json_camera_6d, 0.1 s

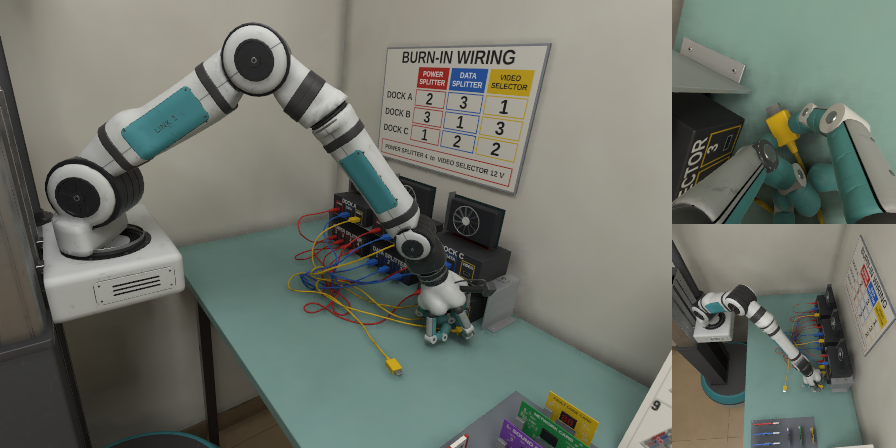R 264 223 824, 46 79 40, -89 43 16, 39, tips 0 28 100, 17 -4 145, 16 22 108, -16 22 108, -15 -2 144. Base. Camera 1305, 6 -93 -36
{"arm": {"position": [0.264, 0.223, 0.824], "rotation": [0.045, 0.430, -0.902, -0.889, 0.430, 0.161], "gripper": 0.039, "thumb": [0.000, 0.028, 0.100], "index": [0.017, -0.004, 0.145], "middle": [0.016, 0.022, 0.108], "ring": [-0.016, 0.022, 0.108], "little": [-0.015, -0.002, 0.144]}, "base": [0.000, 0.000, 0.000]}

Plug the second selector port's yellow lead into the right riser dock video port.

{"arm": {"position": [0.264, 0.222, 0.822], "rotation": [0.058, 0.431, -0.901, -0.889, 0.433, 0.150], "gripper": 0.038, "thumb": [0.000, 0.028, 0.100], "index": [0.002, 0.000, 0.137], "middle": [0.016, 0.022, 0.108], "ring": [-0.016, 0.022, 0.108], "little": [0.002, -0.002, 0.135]}, "base": [0.000, 0.000, 0.000]}
